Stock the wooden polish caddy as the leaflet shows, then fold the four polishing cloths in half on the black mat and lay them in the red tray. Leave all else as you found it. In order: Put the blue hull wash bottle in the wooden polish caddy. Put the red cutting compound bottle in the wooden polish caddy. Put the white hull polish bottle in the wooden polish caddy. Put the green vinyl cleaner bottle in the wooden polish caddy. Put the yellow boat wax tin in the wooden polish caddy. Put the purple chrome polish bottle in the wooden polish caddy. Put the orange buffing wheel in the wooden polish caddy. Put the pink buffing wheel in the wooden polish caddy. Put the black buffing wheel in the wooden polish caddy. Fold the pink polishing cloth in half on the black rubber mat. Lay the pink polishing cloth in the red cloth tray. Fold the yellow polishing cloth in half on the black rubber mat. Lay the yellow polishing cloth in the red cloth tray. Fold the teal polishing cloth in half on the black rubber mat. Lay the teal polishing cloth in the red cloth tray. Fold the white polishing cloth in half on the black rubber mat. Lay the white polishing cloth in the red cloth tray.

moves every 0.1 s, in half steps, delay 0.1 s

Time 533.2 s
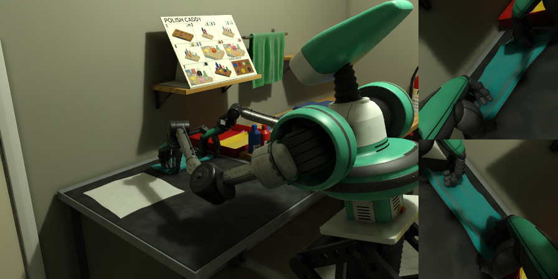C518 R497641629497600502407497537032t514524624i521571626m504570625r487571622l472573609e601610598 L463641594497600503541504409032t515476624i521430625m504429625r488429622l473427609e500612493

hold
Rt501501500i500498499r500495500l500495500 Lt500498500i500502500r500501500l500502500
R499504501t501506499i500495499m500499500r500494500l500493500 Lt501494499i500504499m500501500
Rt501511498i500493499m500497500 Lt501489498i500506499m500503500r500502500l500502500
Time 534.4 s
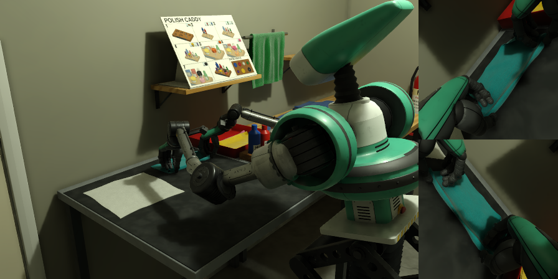C518 R496641629497600503407496537012t516536622i521560624m504566624r487561622l472563609e600610597 L463641595498600503541504409016t515466623i521437624m504433624r488437622l472435609e500612493

Rt500502500m500498500 Lt501491498i500504500m500502500
Rt500504499i500499500m500497500r500499500l500499500 Lt501490497i500505499m500503500r500501500l500501500
Rt500504499i500498500 L499500501t501491497i500505499m500504499
R500502500t500506498i500497499m500496499r500498500l500499500 Li500505499m500504499r500502500l500503500
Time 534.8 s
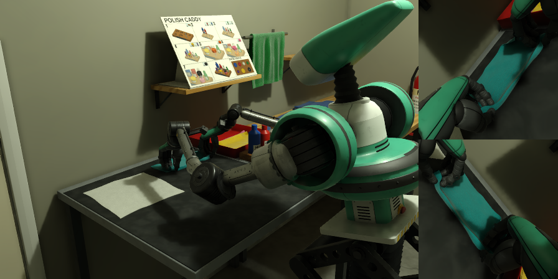C518 R496641629497600503407496537010t516537622i521560624m504564624r487560622l472562609e600610597 L463641595498600503541504409005t517458621i521441624m504435624r488438622l472436609e500612493

Rt500507498i500496499l500499500 Lt500496499r500502500
R499502501t501509497i500494498m500496499 L501500501t500494498i499505499m500503500r500502500
Rt501515494i499490497m500494499l500499500 Lt501487494i499509497m500504499r500502500l500501500
R499502501t502515493r500499500l500499500 Lt501485493i499510496m500505499r500502500l500502500
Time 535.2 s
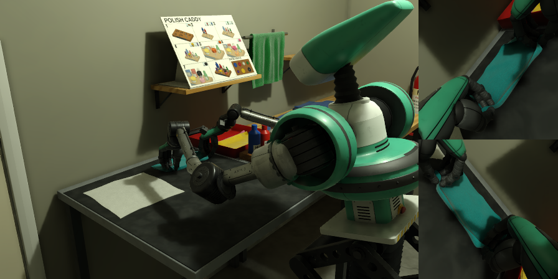C518 R496641629497600502407496537002t516542621i521558624m504561623r488558622l472561609e600610597 L463641595498600503541504409001t517456621i521442624m504439624r488440622l472439609e500612493

Rt502515493i499489496m500495499r500498500l501498500 L500502503t502484493i500511496r500502500
R500502500t502515493i500488496l501497500 Lm500504499
Ri500487496m500497499r500498500 Lr500502500l500501500
Rt502515493l500498500 Lt501484493i499513496m500504499l500502500
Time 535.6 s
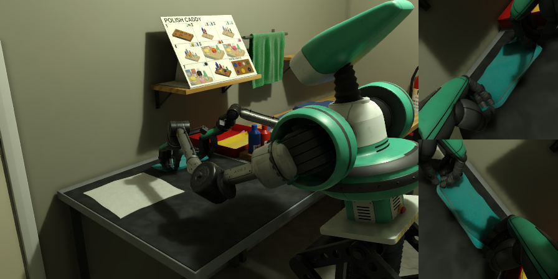C518 R496641629497600503407496538000t517544621i521558624m504555623r488556622l473557609e599610597 L463641595497600503541504409000t517455621i521441624m504442624r488443622l472441609e500611493

Rt502516493i499486496r500498500
Ri499486495m500497499l500499500 Lt501483492r500501500
R500504500t502517492r500498500l500499500 Lt501482492i499514495m500505499r500502500l500501500
Rt502518492i499485495m500496500l500498500
L500502500m500505498l500501500
R500500500r500499500 L500500500t501481491i499515495r500501500l500502500
R501498501500500500500t502519491i499484494m500496498r500498500l500498500 L500496500m501505498
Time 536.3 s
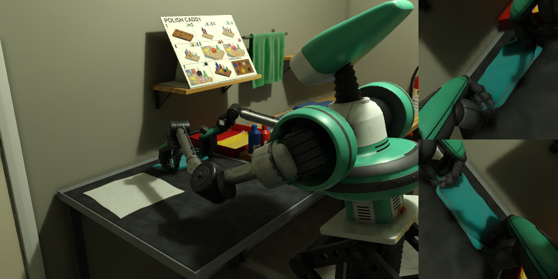C518 R496641629497600503407496538000t517544622i521558625m504554624r488553622l472555609e599610597 L463641595498600503541504409000t517455622i521441625m504443624r488446622l472443609e500611493

R501490501501500501500t502520491 L499488501500502503500r500501500e492492497
R501482501504500502500m500496498 L499480501501502504500t502480491i499516494m500505498r500501500
R500472500506500503500i498483494r500499500 L500470500504500504500m500506498
R500466497505500506500m501495498r500499500l500499500 L501466499504500504500r500501500
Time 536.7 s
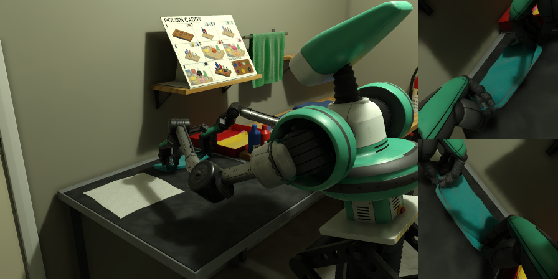C518 R496638630496600505408494538000t517545622i522558626m504554623r488552622l472553609e600610598 L462637595495600504540506409000t517455622i522441626m504443625r488447622l472445609e499610493

R502460496507500507500i498482493 L504462496505500506500t502480490r500501500l501501500
R503458494507498507500t502520490r500498500l500499500 L504458493508500509500i498517493m500507497
R503454492508498509500t502521490m500495498l500499500 L505454490510500510500r500501500
R505450490510500510500 L506450489510500510500l500501500
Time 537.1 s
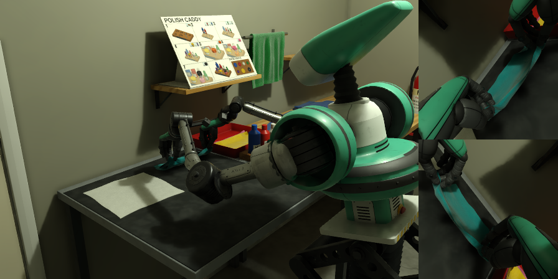C518 R496630629491599509408488536000t517545622i522557626m504553624r487550622l472552609e602609599 L463630595490599509540512409000t516454622i522441626m504443625r488447622l473445609e498610491

R506450486510500510500i498482493 L509450486510498510500
R508452485508498509500 L509452483508498509500
R510456482508498509500l500499500 L510456482508500506500
R511456479507500507500 L511458479507500507500
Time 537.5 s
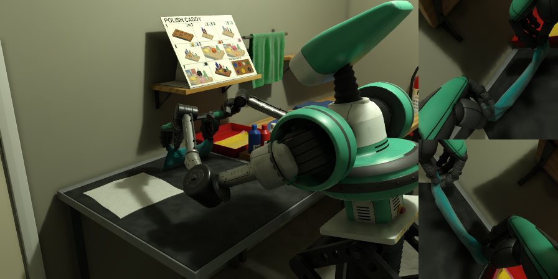C518 R497619626483597516409479535000t516545622i521557626m504553624r487549622l472552609e605609600 L464619592483597515539521411000t516454622i522441626m504443625r488448622l473446609e496611487

R512460478505500506500t502522489i499481492 L513460476505500506500
R515458478505500506500m501495498e514490509 L513460476504500504500
R516460476504498504500 L515460478504500504500
R515462475504498504500 L513460476504498504500
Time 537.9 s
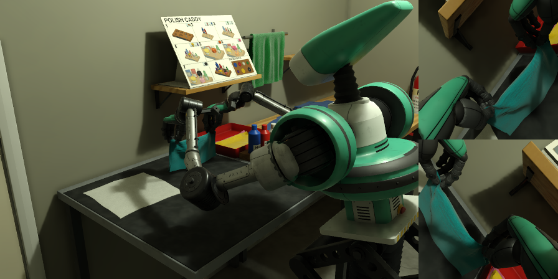C518 R500609621478595521410472533000t515545622i519557626m504552624r487549622l472551609e608608602 L467609587478595520538527412000t516454622i522441626m504443625r488448622l473446609e494611482

R513466476503500503500m500495498 L515464475503500503500
R513466476503500503500 L513466476503500503500
R513468479 L512470481
R512474483501500501500 L512474483501500501500
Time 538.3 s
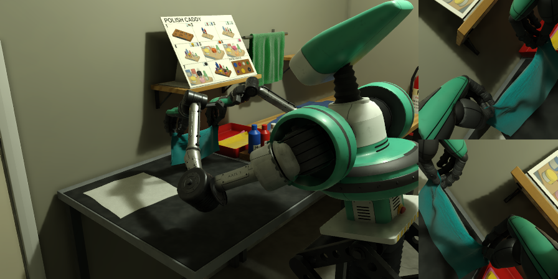C518 R502602616476594523410469532000t515545622i519557626m504552624r487549622l472551609e609607603 L470602582476594522538530413000t516454622i522441626m504443625r488448622l473446609e492610479

R509482489 L507480488
R504488493 L503488492
R502494496 L502494496
hold
